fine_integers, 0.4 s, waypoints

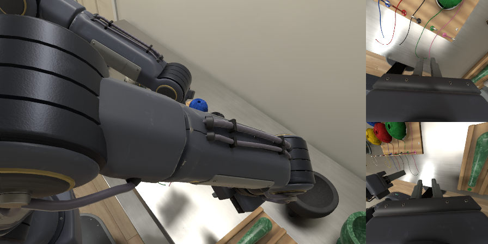R 414 -354 139, 2 50 -87, -3 -87 -50, 24. L 415 -200 98, -1 0 -100, 31 -95 -1, 18. Camera 158 -535 609, 48 55 -68, 77 -64 3
41371,-35413,13860,-26194,469,-119,2360,41543,-20040,9753,-30965,-4968,76,1809

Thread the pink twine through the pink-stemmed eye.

41376,-35392,13843,-26203,466,-112,2360,41773,-20933,3857,-30991,-5178,65,1809
